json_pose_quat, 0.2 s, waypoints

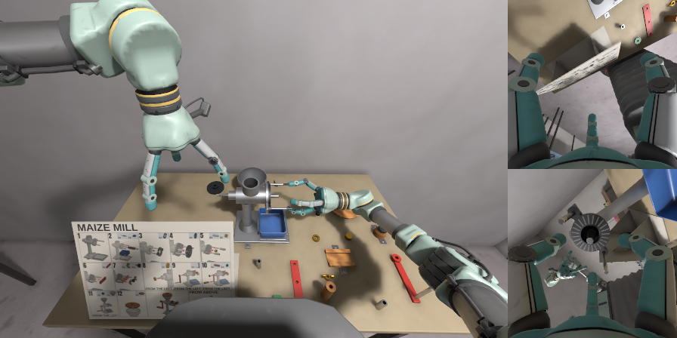R 544 -127 967, 4 100 2, -91 5 -40, 85, tips 0 -51 147, 44 25 147, -43 25 147. L 398 147 1199, 0 0 -100, 0 -100 0, 142, tips 0 82 147, 71 -41 147, -71 -41 147. Base. Camera 111 0 1467, 76 1 -65, 1 -100 0
{"right": {"position": [0.544, -0.127, 0.967], "rotation": [0.606, -0.579, 0.395, 0.378], "gripper": 0.085, "thumb": [0.000, -0.051, 0.147], "index": [0.044, 0.025, 0.147], "middle": [-0.043, 0.025, 0.147]}, "left": {"position": [0.398, 0.147, 1.199], "rotation": [0.000, -1.000, 0.000, 0.001], "gripper": 0.142, "thumb": [0.000, 0.082, 0.147], "index": [0.071, -0.041, 0.147], "middle": [-0.071, -0.041, 0.147]}, "base": [0.000, 0.000, 0.000]}

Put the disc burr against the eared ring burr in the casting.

{"right": {"position": [0.544, -0.146, 0.967], "rotation": [0.605, -0.579, 0.395, 0.378]}, "left": {"position": [0.398, 0.146, 1.200]}}
